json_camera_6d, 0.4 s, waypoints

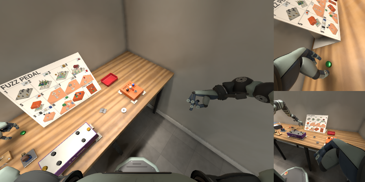R 241 77 465, -50 85 18, -74 -52 42, 0, tips 18 37 67, 15 37 104, 5 36 62, -8 34 56. L -675 227 569, 3 63 78, -3 78 -63, 26, tips 13 -13 105, 13 -65 105, 5 -36 63, -9 -34 55. Base. Head 0 52. Camera 645, 0 -62 -78
{"right": {"position": [0.241, 0.077, 0.465], "rotation": [-0.451, -0.077, -0.889, -0.740, -0.525, 0.421], "gripper": 0.000, "thumb": [0.018, 0.037, 0.067], "index": [0.015, 0.037, 0.104], "middle": [0.005, 0.036, 0.062], "ring": [-0.008, 0.034, 0.056]}, "left": {"position": [-0.675, 0.227, 0.569], "rotation": [0.999, 0.003, -0.041, -0.028, 0.779, -0.627], "gripper": 0.026, "thumb": [0.013, -0.013, 0.105], "index": [0.013, -0.065, 0.105], "middle": [0.005, -0.036, 0.063], "ring": [-0.009, -0.034, 0.055]}, "base": [0.000, 0.000, 0.000], "head": [0.000, 0.900]}

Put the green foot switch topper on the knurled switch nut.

{"right": {"position": [0.241, 0.078, 0.465], "rotation": [-0.450, -0.077, -0.890, -0.740, -0.525, 0.420], "gripper": 0.000, "thumb": [0.018, 0.037, 0.067], "index": [0.015, 0.038, 0.104], "middle": [0.005, 0.036, 0.063], "ring": [-0.008, 0.033, 0.056]}, "left": {"position": [-0.681, 0.229, 0.571], "rotation": [1.000, 0.005, -0.022, -0.017, 0.779, -0.627], "gripper": 0.026, "thumb": [0.013, -0.013, 0.105], "index": [0.013, -0.066, 0.105], "middle": [0.005, -0.037, 0.062], "ring": [-0.009, -0.034, 0.055]}, "base": [0.000, 0.000, 0.000], "head": [-0.002, 0.899]}
